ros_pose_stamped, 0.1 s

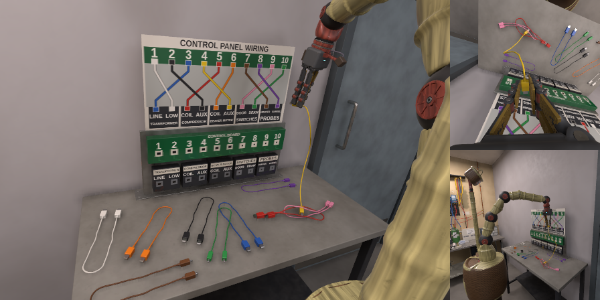R 690 -156 429, 19 9 -98, -46 89 -1, 18. Base. Camera -116 371 612, 87 -28 -40, -27 -96 8
pose: {position: {x: 0.6897, y: -0.1557, z: 0.4286}, orientation: {x: -0.234, y: 0.966, z: 0.021, w: 0.106}}
gripper: {position: 0.0179}
base: {forward: 0.0000, left: 0.0000, turn_left: 0.000}

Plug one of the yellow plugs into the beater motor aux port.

pose: {position: {x: 0.6869, y: -0.1542, z: 0.4518}, orientation: {x: -0.217, y: 0.970, z: 0.020, w: 0.105}}
gripper: {position: 0.0000}
